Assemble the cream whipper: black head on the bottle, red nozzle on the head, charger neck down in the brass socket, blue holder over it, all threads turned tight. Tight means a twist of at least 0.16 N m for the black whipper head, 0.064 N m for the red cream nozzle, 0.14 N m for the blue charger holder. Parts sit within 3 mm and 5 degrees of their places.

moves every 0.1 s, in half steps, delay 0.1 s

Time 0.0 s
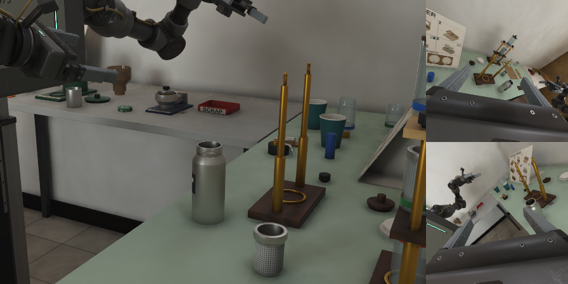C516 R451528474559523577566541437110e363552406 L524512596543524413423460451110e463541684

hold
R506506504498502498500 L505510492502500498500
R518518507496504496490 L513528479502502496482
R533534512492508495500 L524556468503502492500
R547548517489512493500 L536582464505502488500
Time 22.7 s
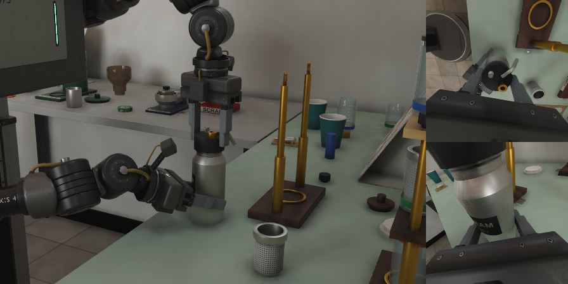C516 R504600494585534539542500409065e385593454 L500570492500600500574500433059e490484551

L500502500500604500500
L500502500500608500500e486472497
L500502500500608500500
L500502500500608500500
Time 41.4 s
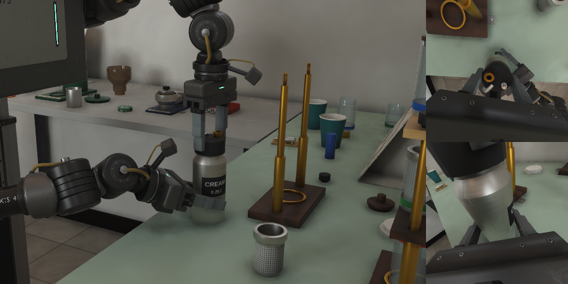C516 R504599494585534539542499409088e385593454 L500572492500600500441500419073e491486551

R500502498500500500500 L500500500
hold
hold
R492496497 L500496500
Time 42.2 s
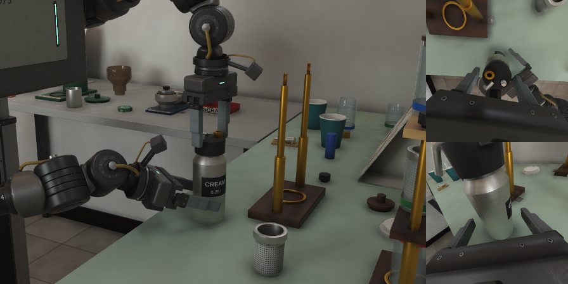C516 R496596490585534539542500409100e378593449 L500568492500600500441500419073e490483551

R431474426500500500460 L498464502492504497500
R438478408500500500460 L498472506488508495500
R447482397500498500460e440462434 L497482510483510491500
R451484391500498500471 L493488513479512489500
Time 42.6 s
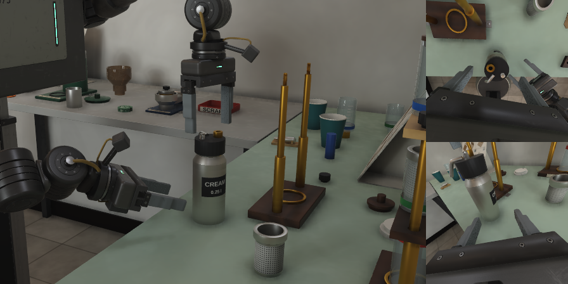C516 R483592471585534539542499409060e364586435 L500562493504600491437496422100e493477559

R451486391 L491488515479512489500
R447488389500504500500 L489490515479512487500
R445490391500508502500 L489492515479512487500
R443492390498518504500 L489496517479512487500
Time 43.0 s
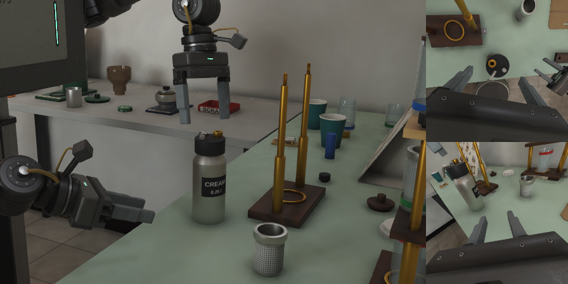C516 R472589448586535537540500408044e351577424 L498560496512596476430491429100e498476571

R440492388496530506500e423468481 L491498517479512485500
R438494388497538508500 L491502517479512485500
R434494388499542508500 L491504517479512485500
R431496388499544510500 L491508515479512485500
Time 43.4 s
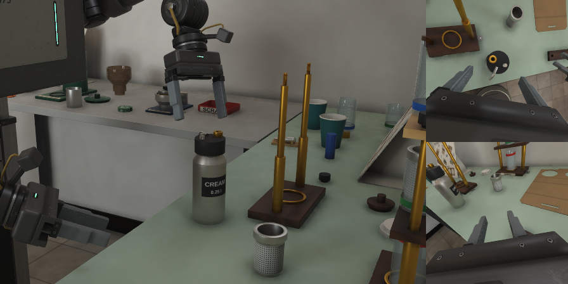C516 R459588425590540515516500401044e334570420 L496560499519590460423488437100e503477581

R429498394499544510500 L493510514481512483500
R427500395499544510500e434466500 L495514512481510483500
R423502395501544510500e440466504 L497516508481510483500
R419504397503544510500e444464504 L500518506481510483500
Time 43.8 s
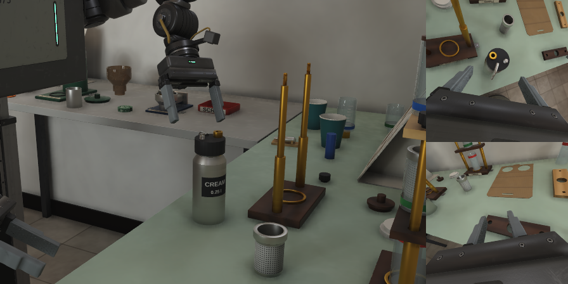C516 R441587400587547484482500402044e320561419 L494563502527579444416490446100e506482587

R417506397503544510500e450464503 L500520504481510481500
R417510397503544510500e458472505 L502522504481510481500
R423514401503544510500 L502520502481510481500
R438522410503538508500 L502520502483508483500
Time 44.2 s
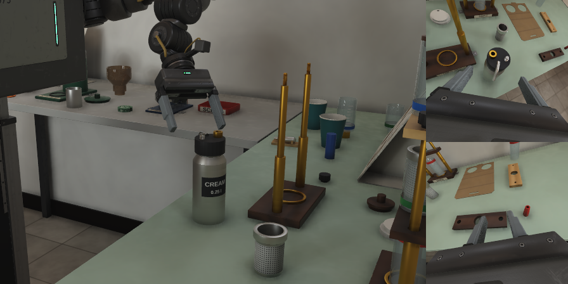C516 R425589379574553460453500412044e311555420 L495568502532566433412495453100e510493593

R461528424502528506500 L500518502483508483500
R482528445502518504500 L500516504487506485500
R498520466502510504500 L500512506491502491500
R503512482 L498506504
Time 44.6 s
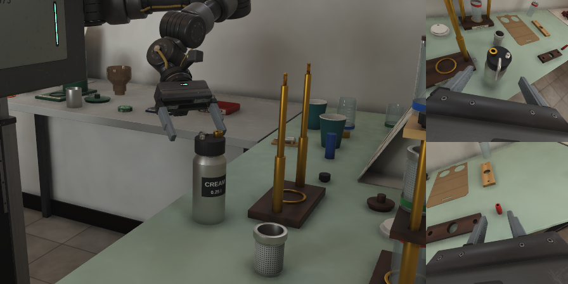C516 R422594369568556453444500417044e312556420 L495570503535558427410499456100e512505600

R502506494500502500500 L498502500498502498500
L498502500
R498500500
R500500500
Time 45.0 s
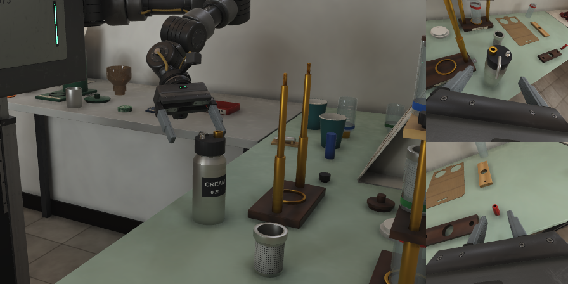C516 R422595368568556453443500418044e313556420 L495571503535557426410500457100e512508601

hold
hold
hold
R506506498 L501516492492500499500
R514512493 L505536484486500495500e499608540
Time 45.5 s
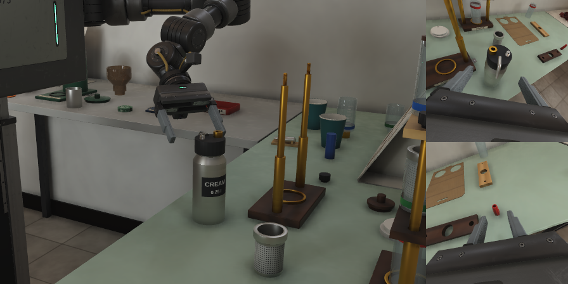C516 R422595368568556452443500418044e314557420 L494572502535556425410499457100e513511602

R523516490 L513554479481500491500e487646551
R525516488 L517558477477500489500e471660548
R523520488500500502500 L517560479477498487500e460654533
R523522486 L517560477477498487500e459626511
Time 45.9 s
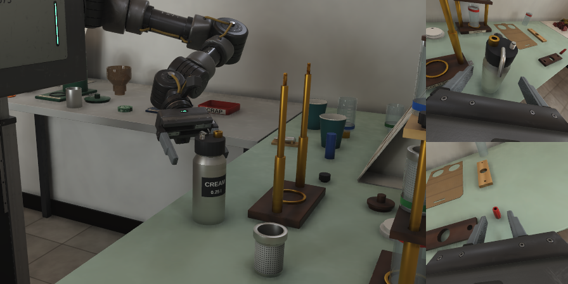C516 R427599365568556453443500418044e319561419 L497584498539543418410499457100e508541610

R523520484 L516560473481498491500e463592492
R521518487 L516558473490500495500
R519516489 L514550475496500496500
R515512491 L512538475
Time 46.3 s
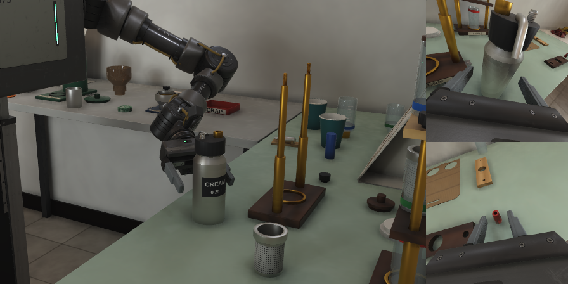C516 R432603362567557453443499418044e325564419 L501597492541534415410500456100e502554607

R512510493 L509528477
R508506495 L509514481
R504504496 L505508488
R502500498
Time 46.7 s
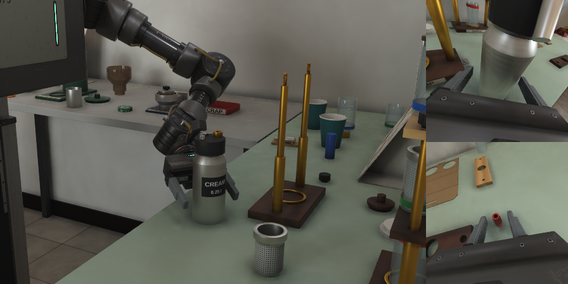C516 R433605361567557453443499418044e327566419 L502600488541534415410500456100e501556604

hold
hold
R500498500500500500460 L500500502500500500460
R500500500500500500460 L500500500500500500460
R500500500500500500460 L500500500500500500460
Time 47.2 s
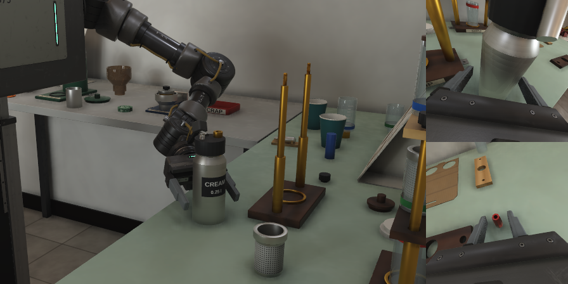C516 R433605361567557453443499418044e328566419 L502600488541534415410500456086e501556604

L500498500500500500460
R500500500500500500470 L500498500500500500460
L500498500500500500490
L500498500500500500490
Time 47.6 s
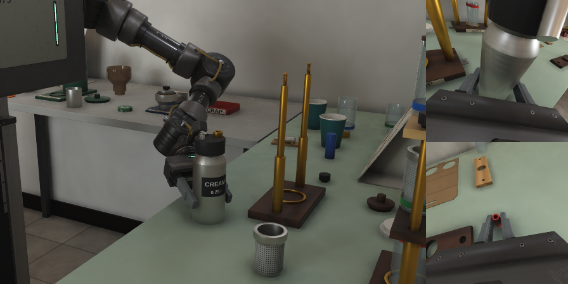C516 R434605361567557453443499418017e328566419 L502600488541534415410500456065e501557603

L500498500500500500490
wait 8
R500486502
R505470508500498500500
R518448531500490500500
R534438556500484500500
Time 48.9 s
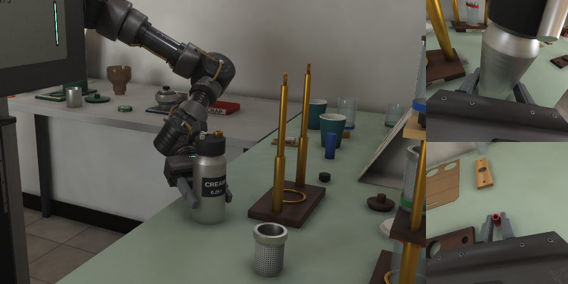C516 R435599364569557455445499416017e327563417 L502600488541534415410500456065e501556603

R547440577500478500500
R558448592500476500500e527498488
R561456600500474500500e538506492
R563460602502474500500
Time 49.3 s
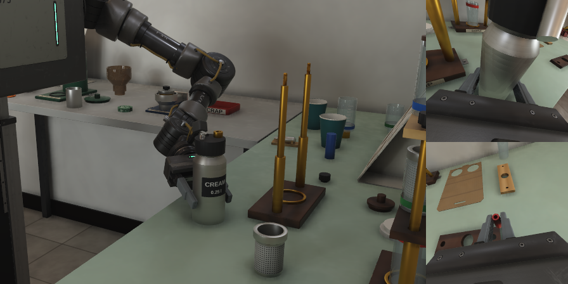C516 R446588382575557466459499409017e332562415 L502600488541534415410500456065e501557603

R561460602502474500500
R561460604500474500500
R561462604500474500500
R561460606502474500500
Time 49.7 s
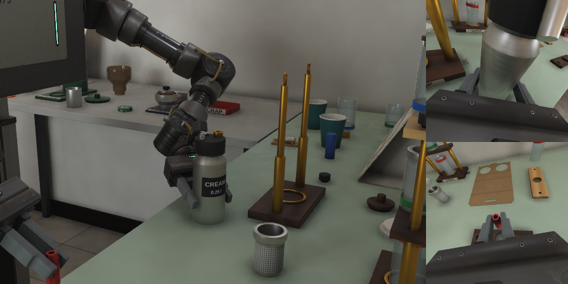C516 R459580403580557480477499403017e344562412 L502600488541534415410500456065e501556603

R559462604502474500500
R557460604500474500500
R555460605500474500500
R555458605500474500500e599494506
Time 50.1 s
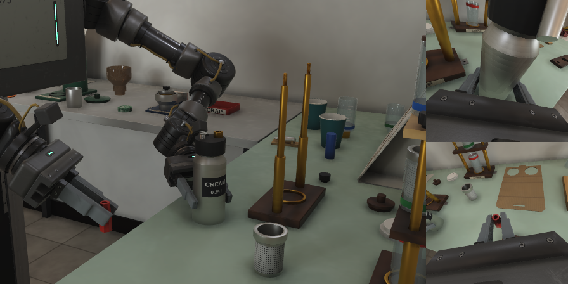C516 R470573422582557493492499400017e362561411 L502600488541534415410500456065e501556603

R555458607502472500500e594476500
R553456607502474500500e588452492
R551454605500474500500e586442492
R547456605500474500500e584442498
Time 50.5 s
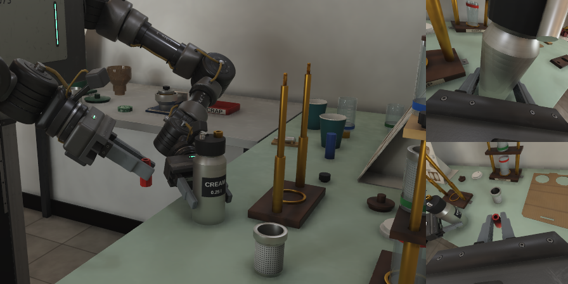C516 R481564445582557509511500401017e381553411 L502600488541534415410500456065e501556603

R545458605500474500500e585448508 L498498502
R541462602500476500500e579448511
R532472588502482500500e567462518
R525484571502488500500
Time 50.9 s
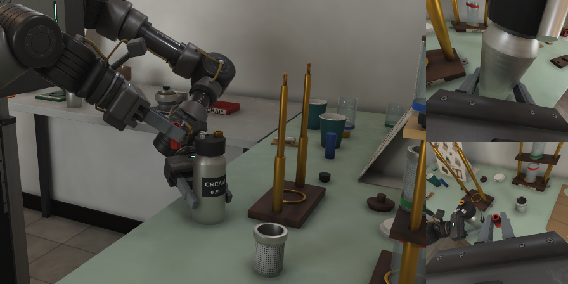C516 R490556466579557523528499404017e397543413 L502600488541534415410500456065e501557604

R515494547500492500500
R510498527
R505498514
hold
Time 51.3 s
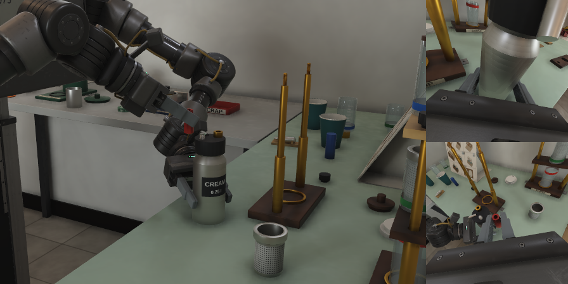C516 R493555475578557527533500406017e403543416 L502600488541534415410500456065e501557604

hold
hold
hold
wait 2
R505500518
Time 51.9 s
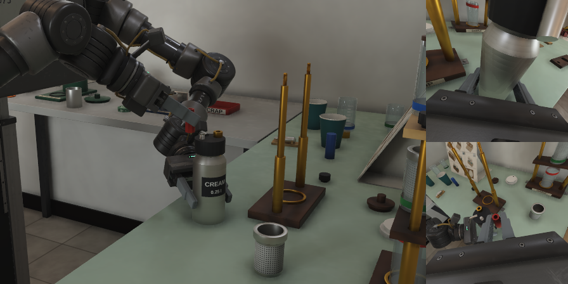C516 R494555475578557527533500406017e403543416 L502600488541534415410500456065e501557604

R510500535
R518500553
R520502561e544488527
R518506555e535484518
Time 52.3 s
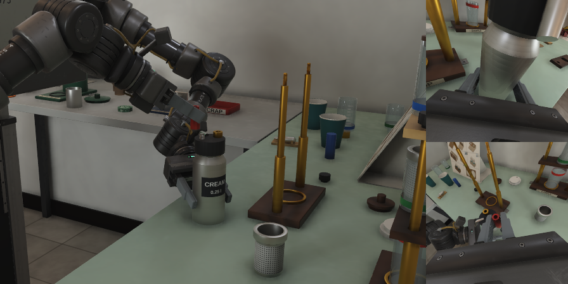C516 R497555486578557527533499406017e411542421 L502600488541534415410500456065e501556604

R513512541e525492516
R506518526
R501520510
R500520502
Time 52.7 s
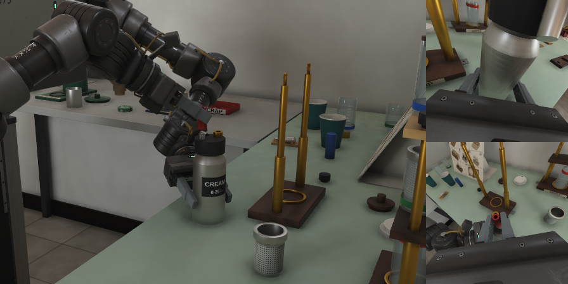C516 R499559491578557527533499406017e414542424 L502600488541534415410500456065e501557604

R500518500
R498514500
R498512500
hold
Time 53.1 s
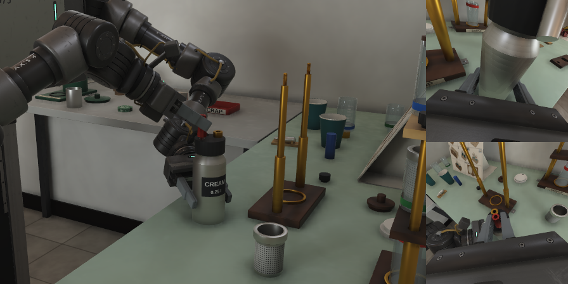C516 R499561491578557527533500405017e413545424 L502600488541534415410500456065e501557604

hold
R500500500
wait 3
R500500500500500500510
hold
hold
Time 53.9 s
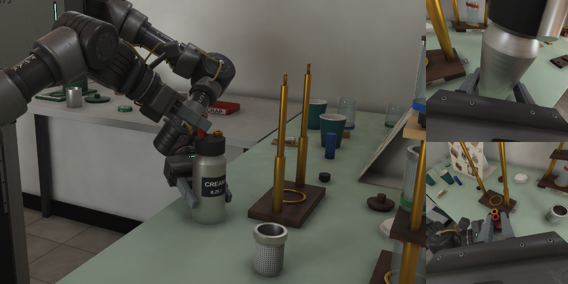C516 R499561491578557527533500405027e413545424 L502600488541534415410500456065e501557604

hold
hold
R498500502499500508500
R498502502495500518500e532446504
R498504502488498531500e551400507
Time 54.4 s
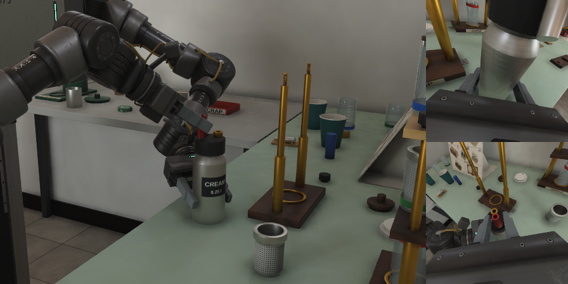C516 R499562491576560527533500406027e416540425 L502600488541534415410500456065e501557604

R496504500485500543500e563368520
R496502498483500551500e567358538
R494502498481500553500e564368554
R494500498481500551500e557378568
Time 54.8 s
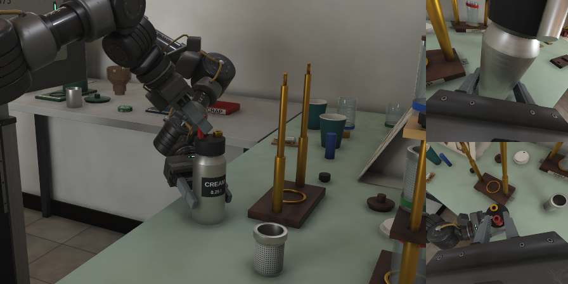C516 R498563491549585518533501406027e428514431 L502600488541534415410500456065e501556604

R494500498481500551500e554388583
R494502498481500551500e550406597
R494502500481500551500e550414617
R496502500485500541500
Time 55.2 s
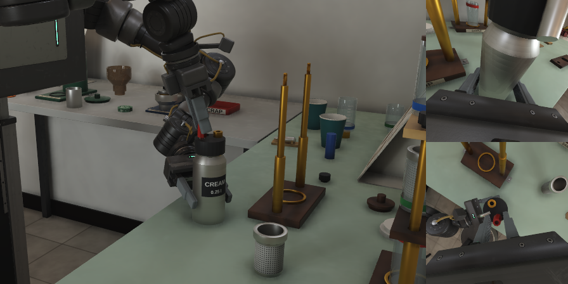C516 R497564490514599505533500406027e439493451 L502600488541534415410500456065e501556604

R498498500490500529500
R498500498495502516500e514472555
R498498498498500506500
R498500498498500502500
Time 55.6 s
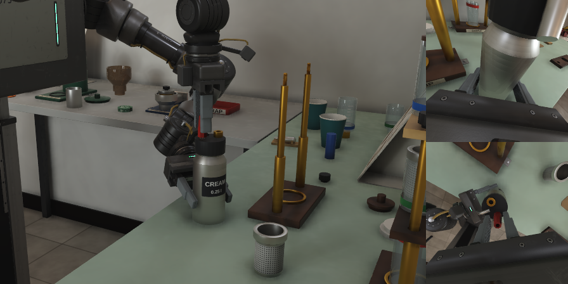C516 R497563490500600500533500406027e442487464 L502600488541534415410500456065e501557604

hold
hold
hold
hold
